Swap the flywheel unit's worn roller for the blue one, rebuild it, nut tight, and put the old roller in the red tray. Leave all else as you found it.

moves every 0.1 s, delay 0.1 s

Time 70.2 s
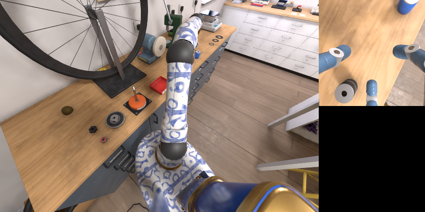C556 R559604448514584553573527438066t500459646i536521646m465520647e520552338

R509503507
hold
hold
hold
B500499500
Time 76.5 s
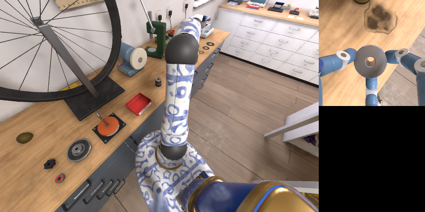C556 R545602429505586550586522454039t500469646i523515646m479511645e516539321

R465485461496486500500
R464489460496486500500
R464490460496487500500
R464490459496487500500
R464490459496486500500
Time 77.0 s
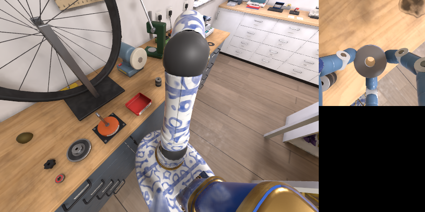C556 R526596409494589545595519475039t500469646i523514646m480511645e515531302

R464490459497486500500
R464490460497486500500i486487493m513495494
R463491459497486501500
R464491459498486501500
R464490459498486501500
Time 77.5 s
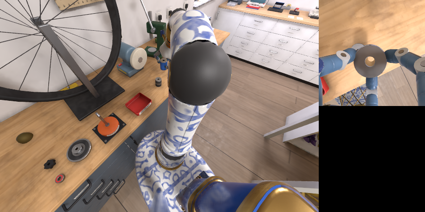C556 R507591389484591539598518498039t500468646i524513646m480511645e516529283

R463490459498486501500
R464491460498486501500
R464490460499486502500
R464490460499486502500
R464490459500486502500
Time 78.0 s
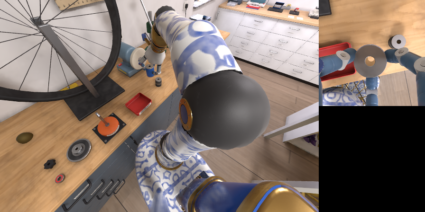C556 R488586368474591533596520521039t500468646i524513646m480511645e520530268

R465491461500486502500
R466491462500486502500
R472494469500489502500m512495495
R480498478500492502500
R488501487
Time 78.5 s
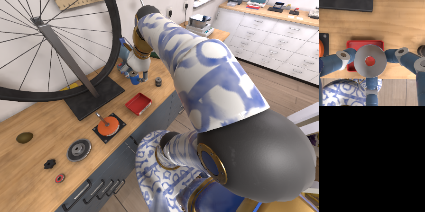C556 R472583352465589528589522540039t500468646i524513646m480511645e525532259

R495501494499498501500
hold
hold
hold
B500501500
B498506500
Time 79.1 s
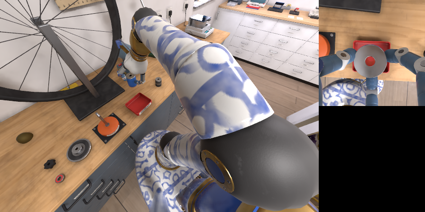C556 R471583350464589527588523542039t500468646i524513646m480511645e525532258

B496514500
B494522500
B492528499
B490533499
B488538500
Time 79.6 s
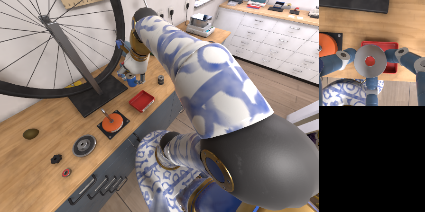C556 R471583350464589527588523542039t500468646i524513646m480511645e524532257

B487541500
Ri486487493m511496496 B487544499
B488543499
B488543499
B488540500
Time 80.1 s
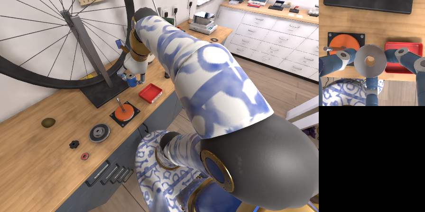C556 R471583350464589527588523542039t500468646i524513646m480512645e524532257

B489537500
B490532500
B492527499
B494519499
B497511500
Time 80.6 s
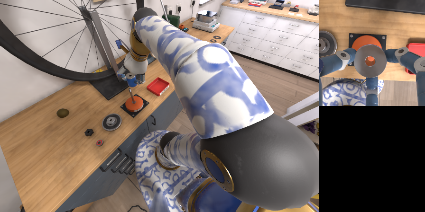C555 R471583350464589527588523542039t500468646i524513646m480512645e525532258

hold
hold
hold
hold
hold
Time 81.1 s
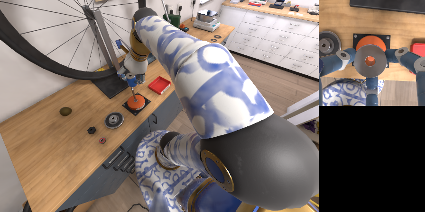C556 R471583350464589527588523542039t500468646i524513646m480512645e525532258

hold
R500500500t500513496i485487492m510496497
R499502501
R497503501500500501500
R497504502
R497504502
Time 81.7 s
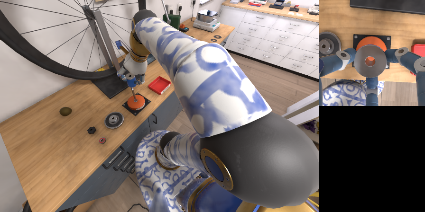C556 R470584351463589527588523542039t500468646i524513646m480512646e525532259

R497504502500500501500
R497504501
R498504501501500501500
R497504501
R498504501
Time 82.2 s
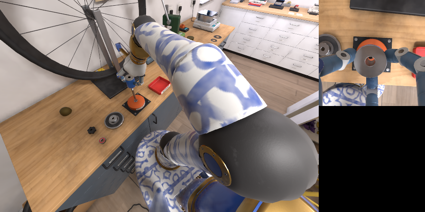C556 R468587351462588528587524542039t500468646i524513646m480512646e525532260

R499504501
R501505500
R501505500
R500505500
R500499500m508496496
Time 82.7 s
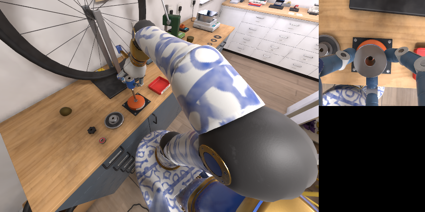C556 R468589352462588528587525542038t500468646i525512646m481511646e525532260

hold
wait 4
R500500500
R500501500
R500502500
hold
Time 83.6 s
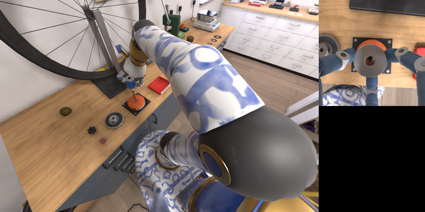C556 R468589352462588528587524542039t500468646i524513646m480511646e525532260

Rt501514495i484487492m507496497
R500500500
R500501500
R500502500
R500502500
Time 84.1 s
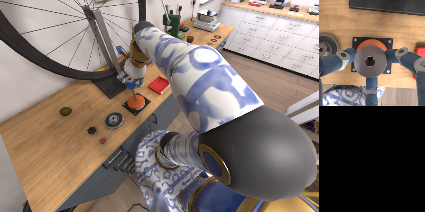C556 R468590352462588528587524542039t500468646i524513646m480511646e525532260

R500502500
R500503500
R500503500
R500503500
R500502500
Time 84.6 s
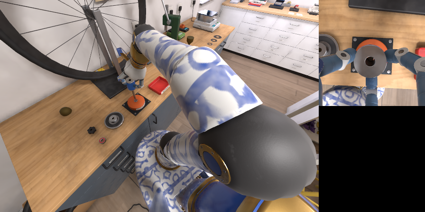C556 R468591352462588528587524542039t500468646i524513646m480511646e525532260

R500502500
R500502500
R500503500
R500503500
R501503500
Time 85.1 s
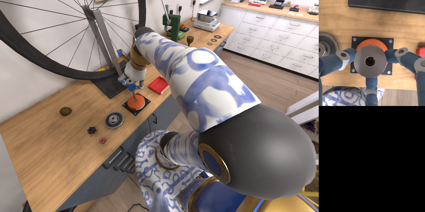C556 R468593352462588528587524542039t500468646i524513646m480511646e525532260

R501503500
R500502500
R500503499
hold
R500502500
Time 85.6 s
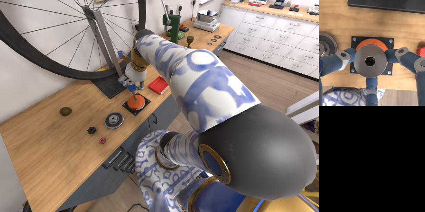C556 R468594351462588528587524542039t500468646i524513646m480511646e525532260

hold
R500498500
R500497501t501513495m508497497
R500498501
R500501500
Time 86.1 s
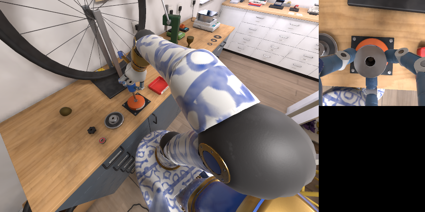C556 R468594352462588527587524542039t500469646i523514646m479511646e525531260

R500503500499500500500
R500503500
R500503501499500499500
R500502500
R500502500
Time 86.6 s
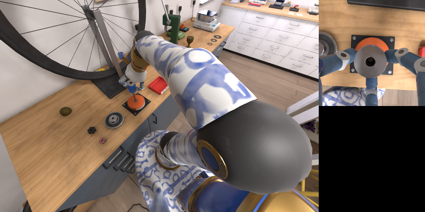C556 R468596352463589526588524542039t500469646i523514646m479511646e524531261

R500503500
R500503500
R500503500499500500500
R501502500i486485492m508498498
R500502500
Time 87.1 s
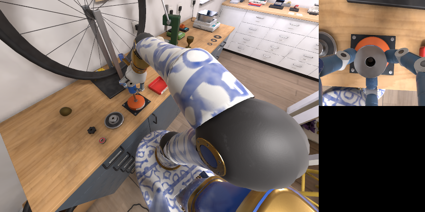C556 R468597352463589525588524542039t500469646i523514646m479512646e524531262

R500502500
R500503500
R501503500
R500503499500500499500
R500502500
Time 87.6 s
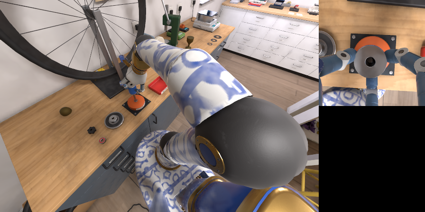C556 R468599351463590525588524542039t500469646i524514646m480512646e524531262

R500502500
R501502500
R501502500
R500503500
R500503500499500500500
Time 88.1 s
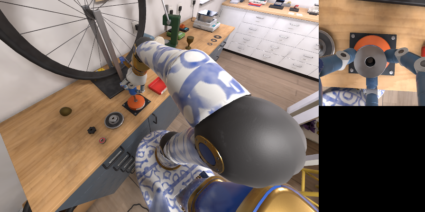C556 R468600351464590525588524542039t500469646i524513646m480512646e524531262

R500503500
R501502500
R501502500
R501502500
R500503500
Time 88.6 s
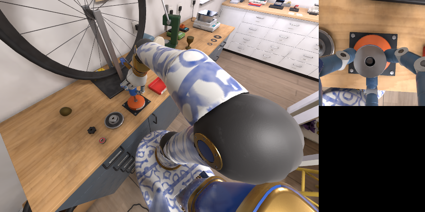C556 R468602351464590524588524541039t500468646i524513646m480512646e523531263

hold
R500502500
hold
R501501500
R501501500
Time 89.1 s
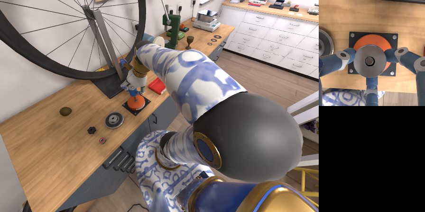C556 R468603351464590524588524541039t500468646i524513646m480512646e523531263

R500502500
R500502500
hold
R500501500
R500502500
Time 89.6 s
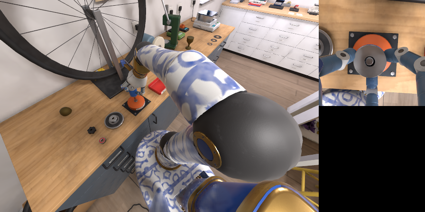C556 R468604351464590524588524541039t500468646i524513646m480512646e523531263

hold
R501502499
R501502499t501513496i485487492m507497497
R500502500
R500503500
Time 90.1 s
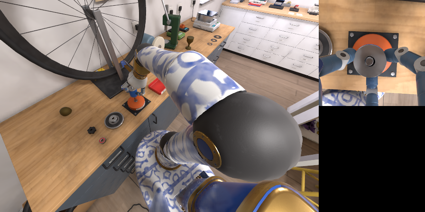C556 R468605351464590524588524541039t500468646i524513646m480511646e523531263

hold
R501501500
R501501500
R500501500
R500501500
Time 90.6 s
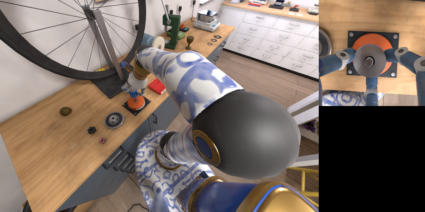C556 R468606351464590524588524541039t500468646i524513646m480511646e523531264

R500501500t501514495m506497497
R500501500
R501502499
R501502499
R501502500
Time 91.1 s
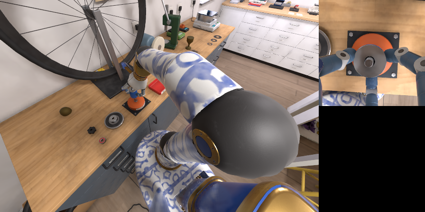C556 R468607351464590525588524541039t500468646i524513646m480511646e523531264

R500503500
Rt501513496
R501501499
R501501499
R500501500t501514495
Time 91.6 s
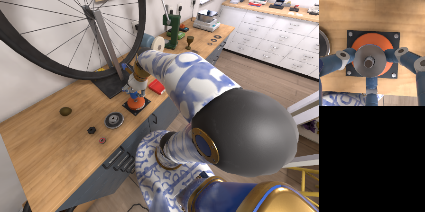C556 R468608351464590525588524541039t500468646i524513646m480511646e523530264

R500501500
hold
hold
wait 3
R500499500500500499500
hold
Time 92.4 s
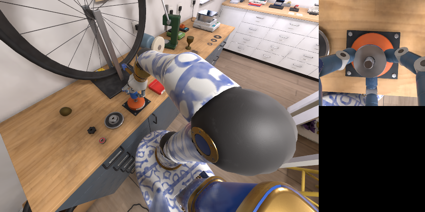C556 R468608351464590524588524541039t500468646i524513646m480511646e523530265

hold
hold
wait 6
R501507500
R501515500
R500519500
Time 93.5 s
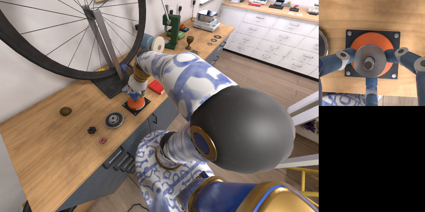C556 R468611352464590524588523542039t500468646i524513646m480511646e522530266

R501519499
R501515499
R501509500
hold
Rt501513496i485486492m506498498
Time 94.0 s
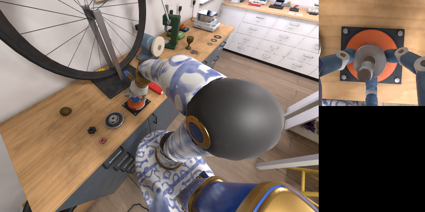C556 R468618352464590525588523542039t500467646i524512646m480511646e521530268

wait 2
Rt500507498i493493497m503499499
Rt500501500i499500500m501500500
R500500500
Rm501500500
R500499500
R500497500
R500490500501499499500
R500480500501497498500t500503499i498498499
R500467500501495498500i497497499
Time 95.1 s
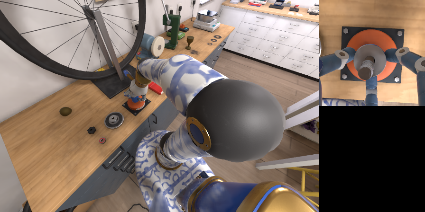C556 R468615351465590525588522543041t500466646i525514646m479511646e522530266

R499458500501494498500t500503499m502499499
R499453500501494497500t500503499i497496499
R498454498501492496500t500501500i502501500m497502500
R492459489502487493500t500501501i503503501m494504501
R484467477503480491500m494504501
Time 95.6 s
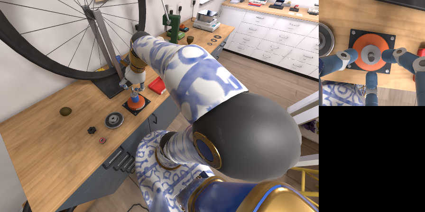C556 R468593350468592523583516553037t500470645i523512646m480511645e523531263

R475480465503474489500
R470491458503470487500
R468498454503469487500i501501500
R467501452502469488500
R468505453500470489500m499501500
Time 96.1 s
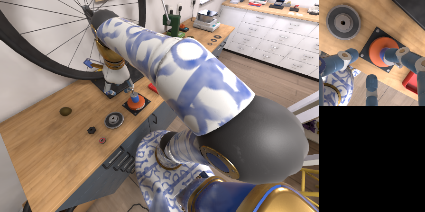C556 R454586331479596516550497587043t500470646i526515646m475514646e524531264

R468508454499471490500
R468512454499472491500
R470516455498473492500
R471522457498475493500
R473528460497476494500
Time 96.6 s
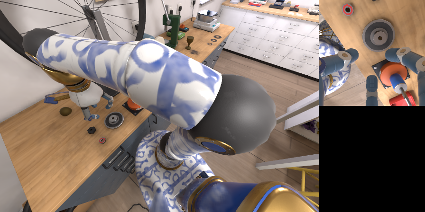C556 R438592307491599508501493600044t500470646i526515646m474515646e517529272

R478537467497478494500
R484545476497481495500
R490551486497484497500
R496549494498488498500
R499539498498492499500
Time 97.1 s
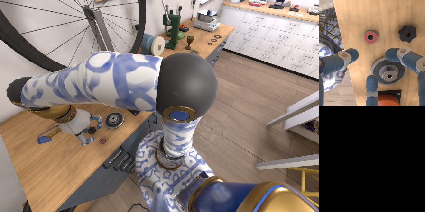C556 R429613294499600502467498594044t500470646i526515646m474515646e506529282

R500527499499495500500
R500513500499498500500
hold
R500500501
hold
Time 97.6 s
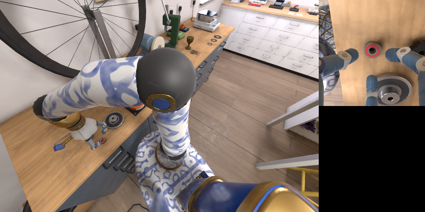C556 R428623294500600500461500592044t500470646i526515646m474515646e503529284

hold
hold
R501506500
R501512500
R501519501
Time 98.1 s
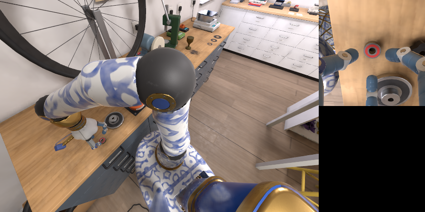C556 R429625294500600500461500592044t500470646i526515646m474515646e502530284

R500522501
R500520501
R501515500
R501508500
hold
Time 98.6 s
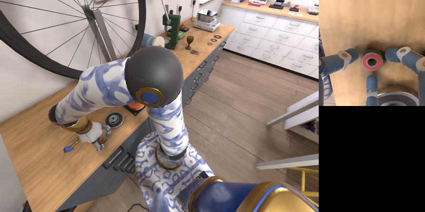C556 R429634294500600500461500592044t500470646i526515646m474515646e498530287

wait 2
Rt500505500i496498500m503498500
hold
Ri496498500m503498500
Rt500505500i496498500m504498500
Ri496498500m504498500
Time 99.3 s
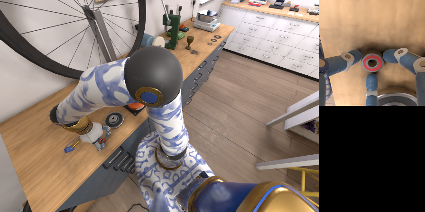C556 R429634294500600500461500592036t500475646i522513646m477514646e498530287

Rt500504500i496498500
Rt500500501i496497500m504498500
Rt500499500i501500500m504498500
Rt500501500i499499500m499500500
Rt500508497i492495496m507496497
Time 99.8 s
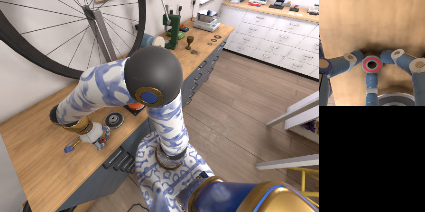C556 R429634294500600500461500592030t500477647i520512647m481511647e498530287

Rt500513495i485491493m513492493
Ri485491493m514492493
R500495500
R500486500t500511495i486492493
R500474500
